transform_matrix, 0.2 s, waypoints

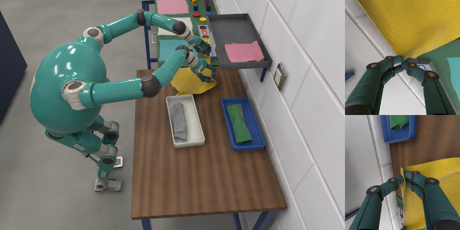R 729 -22 111, 70 0 -71, -71 0 -70, 0, tips 0 -5 144, 12 8 146, -12 7 145. L 733 203 113, 71 -1 -71, -57 58 -58, 0, tips 0 6 144, 12 -7 146, -12 -4 145. Base. Camera 451 -1133 1045, 4 68 -74, 100 -6 -1
right matrix: -0.002 -0.709 0.705 0.729 -1.000 0.001 -0.002 -0.022 0.001 -0.705 -0.709 0.111; gripper: 0.000; thumb: 0.000 -0.005 0.144; index: 0.012 0.008 0.146; middle: -0.012 0.007 0.145
left matrix: -0.415 -0.571 0.708 0.733 -0.813 0.582 -0.007 0.203 -0.408 -0.579 -0.706 0.113; gripper: 0.000; thumb: 0.000 0.006 0.144; index: 0.012 -0.007 0.146; middle: -0.012 -0.004 0.145
base: 0.000 0.000 0.000

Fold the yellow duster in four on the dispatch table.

right matrix: 0.002 -0.712 0.702 0.745 -1.000 -0.001 0.002 -0.010 0.000 -0.702 -0.712 0.108; thumb: 0.000 0.000 0.142; index: 0.012 0.003 0.144; middle: -0.012 0.003 0.143
left matrix: -0.410 -0.565 0.715 0.750 -0.814 0.581 -0.007 0.215 -0.412 -0.585 -0.699 0.110; thumb: 0.000 0.002 0.142; index: 0.012 -0.003 0.144; middle: -0.012 -0.002 0.144
